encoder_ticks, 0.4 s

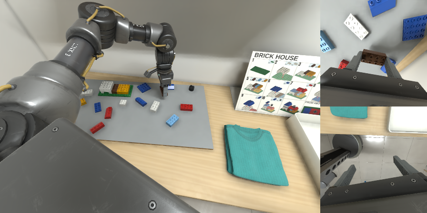R joints 160 65 -135 143 -84 32 121, 312 -409 284, 0 0 -100, 61 -79 0, 110. L joints 97 33 -114 81 -71 9 93, 588 314 75, 0 -1 -100, 71 70 0, 62. Torso joints 737. Base. Head 32 51. Camera 115 41 607, 53 33 -78, 53 -85 0
3869,2787,513,3670,1097,2413,3422,110,3152,2426,753,2973,1242,2149,3105,62,737,0,0,2048,2412,2629

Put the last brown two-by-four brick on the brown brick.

3872,2784,515,3669,1096,2418,3422,110,3202,2576,699,3039,1251,2150,2961,52,734,0,0,2048,2412,2629
